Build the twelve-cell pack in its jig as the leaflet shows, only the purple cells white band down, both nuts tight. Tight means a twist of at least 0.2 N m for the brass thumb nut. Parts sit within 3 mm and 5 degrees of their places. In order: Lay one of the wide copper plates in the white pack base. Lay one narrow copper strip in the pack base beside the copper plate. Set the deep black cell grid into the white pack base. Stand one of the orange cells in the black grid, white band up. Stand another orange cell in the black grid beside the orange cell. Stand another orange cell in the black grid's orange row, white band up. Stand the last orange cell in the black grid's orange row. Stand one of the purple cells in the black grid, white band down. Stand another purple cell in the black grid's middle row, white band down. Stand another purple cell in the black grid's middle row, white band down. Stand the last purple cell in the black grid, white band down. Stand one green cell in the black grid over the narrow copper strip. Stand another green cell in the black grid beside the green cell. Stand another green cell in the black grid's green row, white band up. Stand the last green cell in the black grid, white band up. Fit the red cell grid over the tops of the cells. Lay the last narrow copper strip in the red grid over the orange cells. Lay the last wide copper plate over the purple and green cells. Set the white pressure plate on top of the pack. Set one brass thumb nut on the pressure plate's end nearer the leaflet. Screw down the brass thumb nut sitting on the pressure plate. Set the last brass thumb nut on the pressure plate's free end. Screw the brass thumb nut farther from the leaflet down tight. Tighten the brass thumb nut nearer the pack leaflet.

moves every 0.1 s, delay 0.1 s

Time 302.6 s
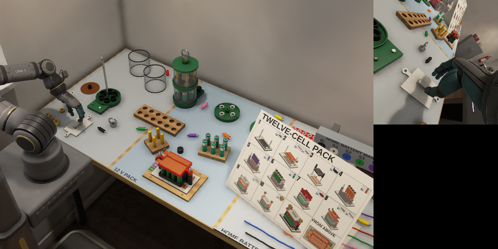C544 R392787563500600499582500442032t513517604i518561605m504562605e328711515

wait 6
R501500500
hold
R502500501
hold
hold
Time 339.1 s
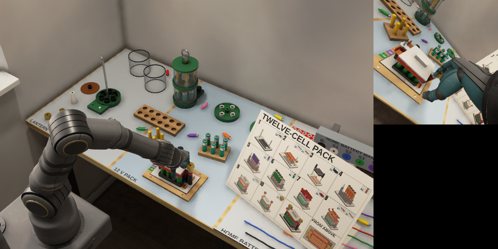C544 R494772482500600500557500582031t512507604i513565605m505537562e433673427

R514500505i500508500
R516500496i499508500
R518500490
R517500486
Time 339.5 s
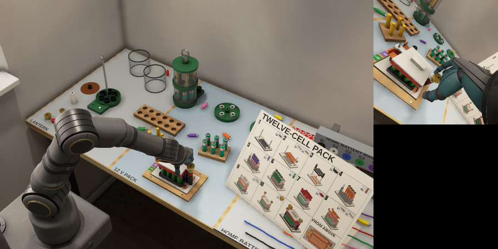C544 R498772484500600500557500582037t512507604i515576606m505537562e436675428

R512500483
R503500482i498496500
R495500483i498493500
R490500487i499492500
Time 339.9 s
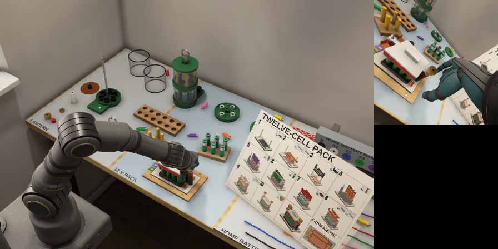C544 R501772480500600500557500582038t512506604i513578605m505537562e437675427

R487500495i500492500
R484500503i501492500
R483500510
R484500514i502497501
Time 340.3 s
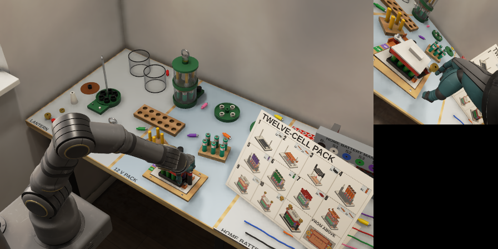C544 R498772478500600500558500582034t512506604i511569605m505537562e434674425

R490500518
R496500519i502503501
R501501514i501505500
R502500509i501508500
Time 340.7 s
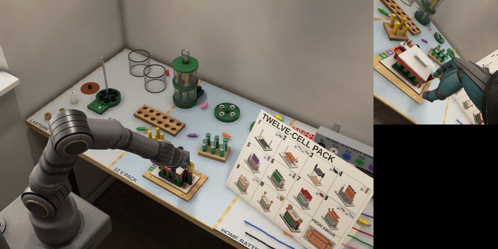C544 R494772483500600500557500582031t512507604i514565605m505537562e433673427

Ri500509500
Ri500507500
Ri499506500
Ri499505500
